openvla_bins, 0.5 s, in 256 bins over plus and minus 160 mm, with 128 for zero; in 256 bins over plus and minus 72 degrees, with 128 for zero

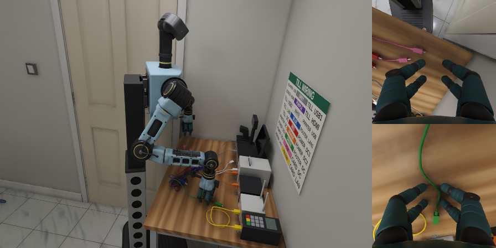R 96 362 1112, -6 91 41, 45 -34 82, 24, tips 19 -20 131, 19 20 131, -19 20 131, -19 -20 131. L 5 54 1578, -6 91 41, -22 -42 88, 31, tips 18 23 131, 19 -24 131, -19 -23 131, -19 23 131. Base. Camera 798, 6 -91 -41

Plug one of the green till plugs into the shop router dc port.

154 134 119 127 133 129 55 128 128 128 128 128 128 128 128 128 128 128 128 128 128 128 128 128 128 69 128 128 128 128 128 128 128 128 128 128 128 128 128 128 128
